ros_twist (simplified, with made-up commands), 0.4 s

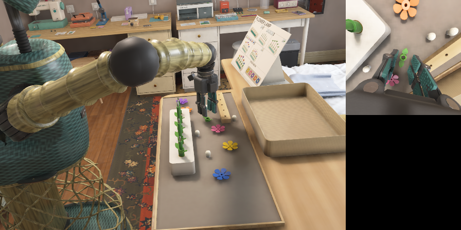R 700 7 64, 0 0 -100, 86 51 0, 35. Base. Camera 615 -1110 673, -4 87 -49, 100 0 -9

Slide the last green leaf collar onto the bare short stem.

twist: {linear: {x: 0.000, y: -0.001, z: -0.022}, angular: {x: 0.00, y: 0.00, z: 0.00}}
gripper: {position: 0.035}
cmd_vel: {linear: {x: 0.000, y: 0.000}, angular: {z: 0.000}}
